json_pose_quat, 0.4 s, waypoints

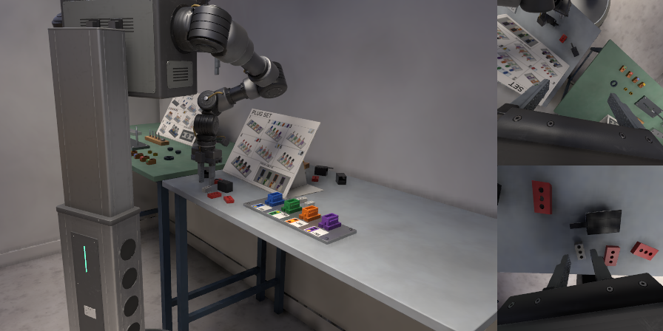R 321 -82 43, 0 0 -100, -15 -99 0, 38. L 524 61 424, 0 0 -100, 0 100 0, 110. Base. Camera -931 -901 503, 86 44 -26, 46 -89 2
{"right": {"position": [0.321, -0.082, 0.043], "rotation": [0.002, -0.997, 0.075, 0.001], "gripper": 0.038}, "left": {"position": [0.524, 0.061, 0.424], "rotation": [0.000, 0.000, -1.000, 0.000], "gripper": 0.110}, "base": [0.000, 0.000, 0.000]}

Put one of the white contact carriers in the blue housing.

{"right": {"position": [0.321, -0.083, 0.022], "gripper": 0.000}}
